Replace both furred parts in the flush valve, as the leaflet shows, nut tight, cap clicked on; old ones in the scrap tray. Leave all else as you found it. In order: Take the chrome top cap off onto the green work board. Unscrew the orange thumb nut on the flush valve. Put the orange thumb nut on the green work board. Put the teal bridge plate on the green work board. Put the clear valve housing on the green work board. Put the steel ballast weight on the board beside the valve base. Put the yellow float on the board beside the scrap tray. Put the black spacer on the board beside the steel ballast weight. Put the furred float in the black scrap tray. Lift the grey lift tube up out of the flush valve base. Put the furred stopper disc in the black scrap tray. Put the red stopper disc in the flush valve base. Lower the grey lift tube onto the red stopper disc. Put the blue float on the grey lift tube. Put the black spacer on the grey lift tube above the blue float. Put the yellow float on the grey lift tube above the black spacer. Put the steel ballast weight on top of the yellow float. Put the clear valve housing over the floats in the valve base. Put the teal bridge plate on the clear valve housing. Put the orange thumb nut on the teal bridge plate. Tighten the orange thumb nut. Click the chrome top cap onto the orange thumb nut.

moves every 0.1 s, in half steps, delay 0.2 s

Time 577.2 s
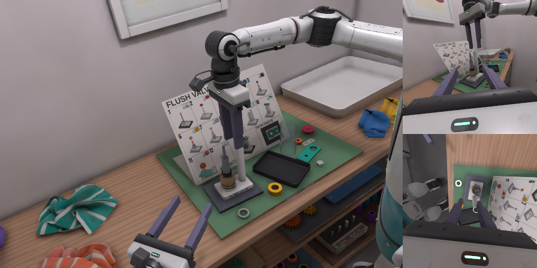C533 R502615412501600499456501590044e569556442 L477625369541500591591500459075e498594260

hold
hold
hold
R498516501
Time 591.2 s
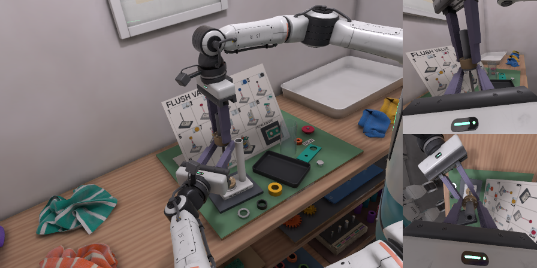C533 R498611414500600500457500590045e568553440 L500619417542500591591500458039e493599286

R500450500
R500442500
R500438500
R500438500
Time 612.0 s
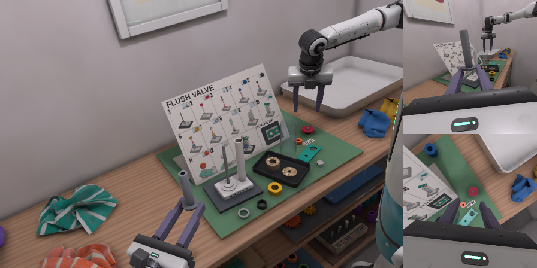C533 R577639476506597524597500475061e647564470 L477626369542500591591500458039e498594260

R506574515502510499500
R501548504e488506503
R500524500501502502500e492496500
Re498500501
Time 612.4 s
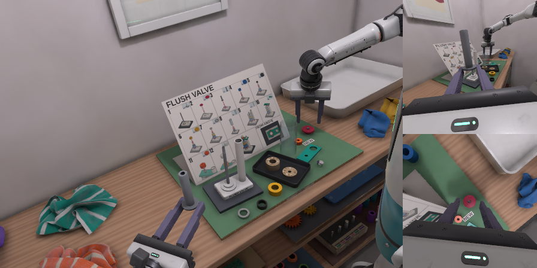C533 R580656482509597524595499468061e646568471 L477626369541500591591500459039e498594260

hold
hold
R500510500
R500520500
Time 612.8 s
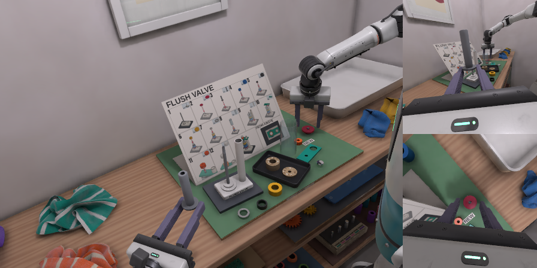C533 R580658482508597524594500467061e645568471 L477625369542500591591500458039e498594260

R500524500
R500522500
R499514498
hold
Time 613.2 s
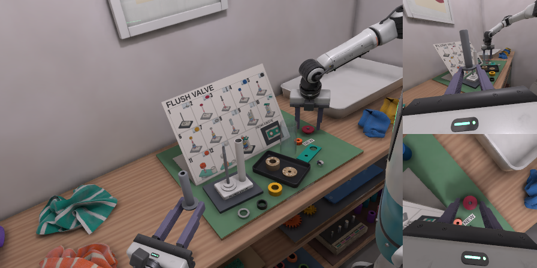C533 R580662482508597524594500467061e644569471 L477626369542500591591500458039e498594260

hold
R502500499500500500480
hold
hold
hold
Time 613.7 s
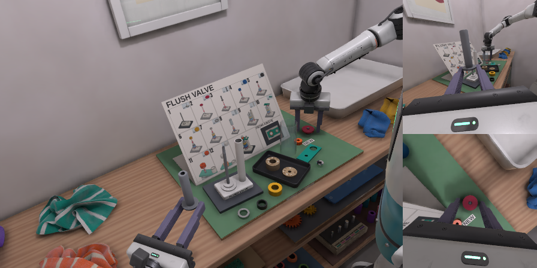C533 R580663482508597524594500467061e644569471 L477625369542500591591500458039e498594260

hold
hold
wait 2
R500482500
R498460501
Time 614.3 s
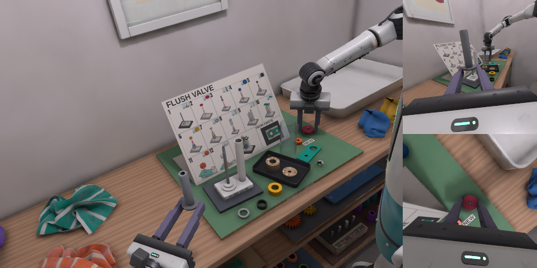C533 R580663482508597524594500467045e644569471 L477625369542500591591500458039e498594260

R493430496
R486408487e499474498
R470402475499498498500e484468502
R457410464e460468505
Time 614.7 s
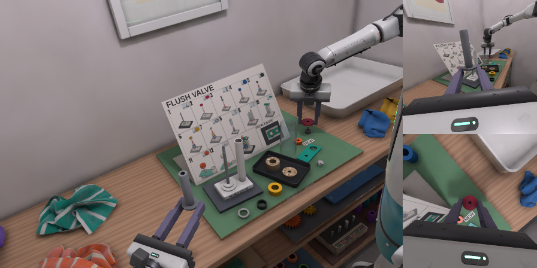C533 R579649481508597524594501467045e646566471 L477625369542500591591500458039e498594260

R443424451499498498500e437466505
R433434444500496500500e426460502
R425444440e416464498
R422454436500498500500e411468493
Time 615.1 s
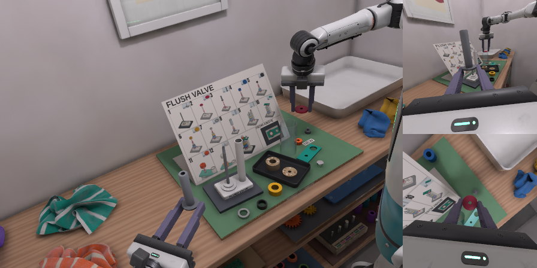C533 R567631471508597525595500469045e634558472 L477626369542500591591500458039e498594260

R421462432e407468486
R419468431500498500500
R417472432
R417478432499498502500
